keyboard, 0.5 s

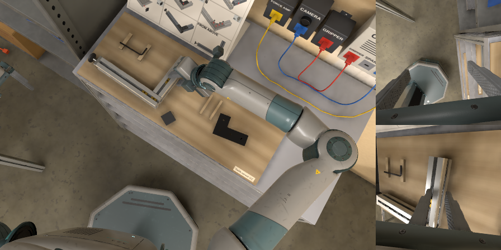R -28 970 397, -43 85 31, 69 53 -49, 30. L -479 827 257, 0 100 0, 56 0 83, 128. Base. Camera 1867, 1 97 24, 100 -1 0

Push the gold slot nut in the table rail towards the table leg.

R> a17 f1 s24
